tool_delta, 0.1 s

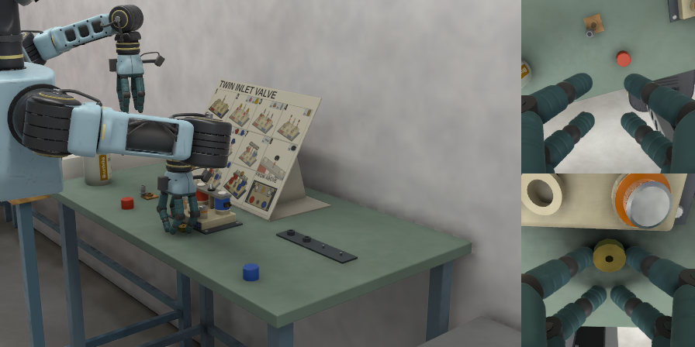R -199 564 1570, -7 100 -6, 66 0 -75, 22, tips 19 -18 132, 19 20 132, -19 10 131, -19 -9 131. L -333 321 1803, 0 100 0, 35 0 -94, 24, tips 19 20 131, 19 -20 131, -19 -19 131, -19 19 131. Base. Camera 1354, 0 27 96, 100 1 0

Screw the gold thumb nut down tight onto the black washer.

R500500501500500500498t500501500i500500500m500495500r500505500 L500500500500500500501t500500501i500500500m500500500r500500500 B500500500
